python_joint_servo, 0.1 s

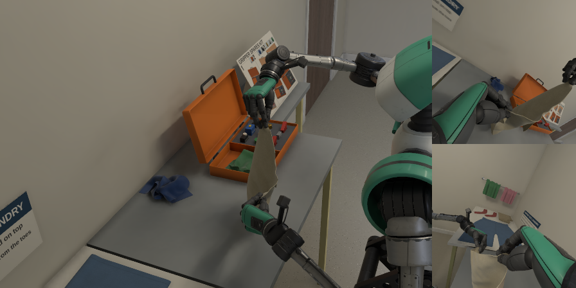R joints 100 51 -75 97 133 -62 -25, 465 -47 1158, -19 40 -90, 31 89 33, 0, tips 15 40 125, 24 48 125, 6 50 126, -10 43 56, -22 42 51. L joints -12 30 0 134 68 -35 48, 425 92 995, 17 -97 -20, -98 -17 -1, 0, tips 14 -41 126, 25 -48 125, 4 -49 126, -10 -42 56, -22 -42 51. Torso joints 258. Base. Camera 23 1115 1838, 39 -76 -51, -90 -42 -6
right.servo_j([1.742, 0.886, -1.317, 1.689, 2.329, -1.083, -0.439])
right.gripper.move(0.000)
right.move_thumb(0.015, 0.040, 0.125)
right.move_index(0.024, 0.048, 0.125)
right.move_middle(0.006, 0.050, 0.126)
right.move_ring(-0.010, 0.043, 0.056)
right.move_little(-0.022, 0.042, 0.051)
left.servo_j([-0.216, 0.529, 0.006, 2.346, 1.180, -0.618, 0.839])
left.gripper.move(0.000)
left.move_thumb(0.014, -0.041, 0.126)
left.move_index(0.025, -0.048, 0.125)
left.move_middle(0.004, -0.049, 0.126)
left.move_ring(-0.010, -0.042, 0.056)
left.move_little(-0.022, -0.042, 0.051)
torso.move(0.258)
base.move(0.000, 0.000, 0.000)

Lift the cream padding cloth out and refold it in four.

right.servo_j([1.761, 0.957, -1.347, 1.779, 2.265, -0.999, -0.273])
right.move_thumb(0.017, 0.059, 0.118)
right.move_index(0.022, 0.042, 0.122)
right.move_middle(0.005, 0.041, 0.121)
right.move_ring(-0.010, 0.044, 0.056)
right.move_little(-0.021, 0.041, 0.051)
left.servo_j([-0.175, 0.585, 0.041, 2.362, 1.178, -0.681, 0.857])
left.move_thumb(0.017, -0.063, 0.118)
left.move_index(0.021, -0.040, 0.121)
left.move_middle(0.005, -0.039, 0.121)
left.move_ring(-0.010, -0.043, 0.056)
